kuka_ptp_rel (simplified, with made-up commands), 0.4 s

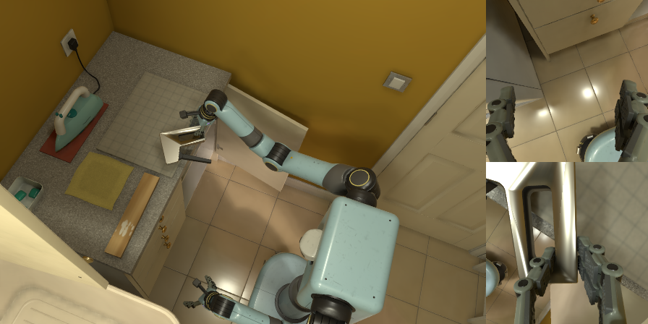R joints 61 13 67 14 -107 138, 682 -338 1010, 33 6 -94, 60 -79 16, 25. L joints -6 -1 112 10 -70 156, 449 196 721, 54 -18 -82, -38 -92 -5, 104. Torso joints 414. Camera 315 438 2403, 9 -45 -89, -93 -35 9

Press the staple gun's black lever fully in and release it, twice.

R: PTP_REL {A1 0.01, A2 0.19, A3 1.38, A4 0.05, A5 -0.62, A6 -0.11}
R: GRIP(0.0)
L: PTP_REL {A1 -0.04, A2 -0.02, A3 0.06, A4 -0.01, A5 0.00, A6 -0.01}
